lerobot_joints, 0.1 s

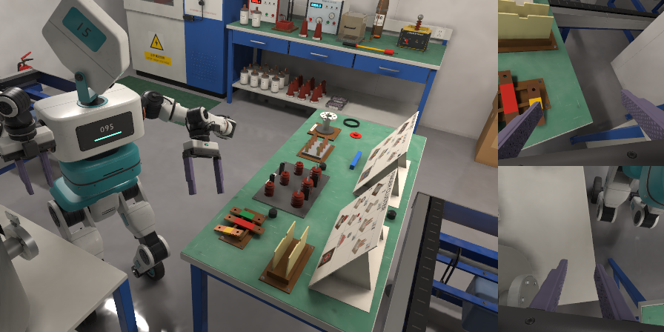R joints 6 132 27 122 -37 91 -139, 278 -277 269, 0 0 -100, 0 100 0, 44. L joints 61 46 -40 125 -118 88 73, 517 143 180, 61 -34 -72, 4 -89 45, 128. Torso joints 269. Base. Camera 1273 -476 938, -56 61 -56, 71 71 6
{"right_j1.pos": 6.3, "right_j2.pos": 132.1, "right_j3.pos": 27.3, "right_j4.pos": 122.4, "right_j5.pos": -37.2, "right_j6.pos": 90.6, "right_j7.pos": -138.8, "right_grip.pos": 34, "left_j1.pos": 61.3, "left_j2.pos": 46.3, "left_j3.pos": -40.2, "left_j4.pos": 124.6, "left_j5.pos": -118.1, "left_j6.pos": 87.6, "left_j7.pos": 73.0, "left_grip.pos": 100, "t1.pos": 268.6, "forward.pos": 0.0, "left.pos": 0.0, "turn_left.pos": 0.0}

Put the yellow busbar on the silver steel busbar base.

{"right_j1.pos": 6.4, "right_j2.pos": 132.1, "right_j3.pos": 27.3, "right_j4.pos": 122.3, "right_j5.pos": -37.1, "right_j6.pos": 90.7, "right_j7.pos": -138.9, "right_grip.pos": 34, "left_j1.pos": 68.1, "left_j2.pos": 45.7, "left_j3.pos": -51.8, "left_j4.pos": 124.9, "left_j5.pos": -121.9, "left_j6.pos": 87.0, "left_j7.pos": 78.6, "left_grip.pos": 100, "t1.pos": 267.9, "forward.pos": 0.0, "left.pos": 0.0, "turn_left.pos": 0.0}
